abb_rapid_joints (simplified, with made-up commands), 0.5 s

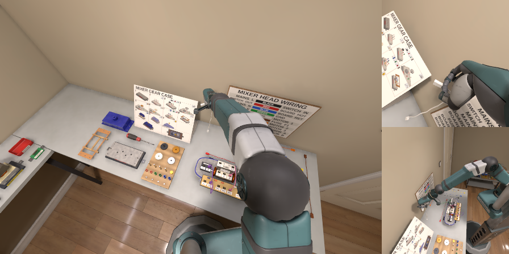R joints -86 47 77 7 -3, 101 738 328, 4 19 -98, 4 98 19, 0, tips 18 41 107, 20 51 108, 7 45 61. Torso joints 813. Base. Head 82 58. Camera -51 241 930, 7 52 -85, 99 -14 0
MoveAbsJ [-85.8,47.1,77.3,7.3,-2.6], v10, fine, tool0;
g_MoveTo 0.0;
Set_thumb [17.9,40.9,106.8];
Set_index [19.9,50.9,107.7];
Set_middle [6.6,45.3,61.2];
Set_torso [813.3];
Set_base [0.0,0.0,0.0];
Set_head [82.0,58.1];

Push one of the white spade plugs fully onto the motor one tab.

MoveAbsJ [-88.5,49.3,73.7,6.9,-14.7], v80, fine, tool0;
Set_thumb [19.4,55.2,97.5];
Set_index [21.3,38.9,99.4];
Set_middle [6.6,45.6,62.0];
